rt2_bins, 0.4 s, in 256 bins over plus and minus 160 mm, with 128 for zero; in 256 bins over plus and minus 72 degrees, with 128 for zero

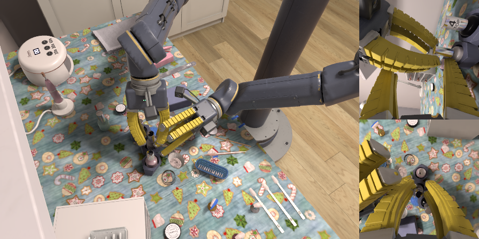R 756 -79 76, 29 27 -92, 68 -74 0, 25. L 758 -43 98, 97 -23 1, -5 -26 -97, 105. Camera 976 173 646, -45 -33 -83, -61 79 2

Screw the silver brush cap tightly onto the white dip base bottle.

0 122 131 131 128 128 184 200 128 128 128 128 128 128 3
